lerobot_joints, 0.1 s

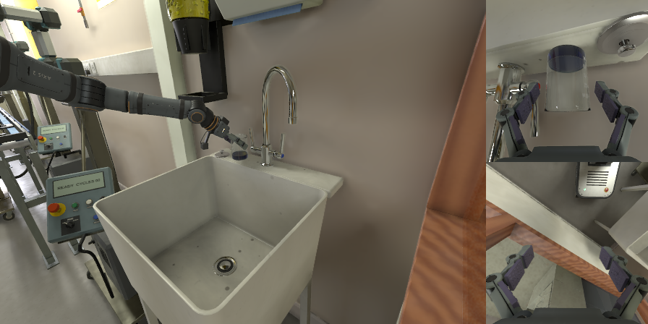R joints 27 111 135 123 -95 41, 308 -302 1219, 0 0 -100, 0 100 0, 106. L joints -6 67 66 47 -34 34, 487 743 923, 54 47 -70, -66 75 0, 92. Torso joints 771. Camera 631 -144 1227, -13 91 -40, 99 12 -6
{"right_j1.pos": 26.5, "right_j2.pos": 110.7, "right_j3.pos": 134.7, "right_j4.pos": 122.7, "right_j5.pos": -95.5, "right_j6.pos": 41.4, "right_grip.pos": 100, "left_j1.pos": -5.7, "left_j2.pos": 66.8, "left_j3.pos": 66.1, "left_j4.pos": 46.7, "left_j5.pos": -33.8, "left_j6.pos": 33.6, "left_grip.pos": 87, "t1.pos": 771.2}

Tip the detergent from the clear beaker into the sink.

{"right_j1.pos": 26.5, "right_j2.pos": 110.7, "right_j3.pos": 134.7, "right_j4.pos": 122.8, "right_j5.pos": -95.5, "right_j6.pos": 41.4, "right_grip.pos": 100, "left_j1.pos": -5.5, "left_j2.pos": 66.7, "left_j3.pos": 66.0, "left_j4.pos": 46.8, "left_j5.pos": -33.9, "left_j6.pos": 33.4, "left_grip.pos": 59, "t1.pos": 771.2}
